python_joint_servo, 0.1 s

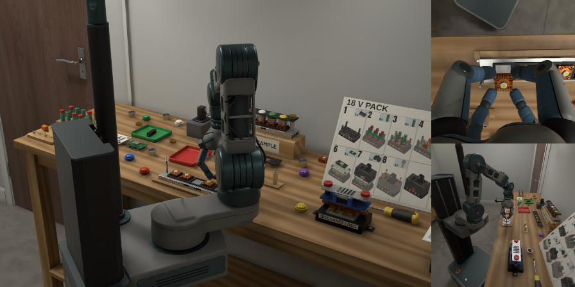R joints 5 -78 3 127 0 50 -1, 313 263 80, 0 -1 -100, 29 96 -1, 42, tips 0 -30 157, 31 0 157, 0 31 157, -30 0 157. Torso joints 587. Base. Camera -407 -1153 875, 41 82 -40, 89 -45 0
arm.servo_j([0.089, -1.354, 0.059, 2.212, 0.001, 0.880, -0.014])
arm.gripper.move(0.042)
arm.move_thumb(0.000, -0.030, 0.157)
arm.move_index(0.031, 0.000, 0.157)
arm.move_middle(0.000, 0.031, 0.157)
arm.move_ring(-0.030, 0.000, 0.157)
torso.move(0.587)
base.move(0.000, 0.000, 0.000)

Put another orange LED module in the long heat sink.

arm.servo_j([0.092, -1.353, 0.101, 2.242, 0.000, 0.802, -0.019])
arm.gripper.move(0.027)
arm.move_thumb(0.000, -0.027, 0.156)
arm.move_index(0.027, 0.000, 0.155)
arm.move_middle(0.000, 0.027, 0.156)
arm.move_ring(-0.025, 0.000, 0.156)
base.move(0.000, 0.000, -0.001)
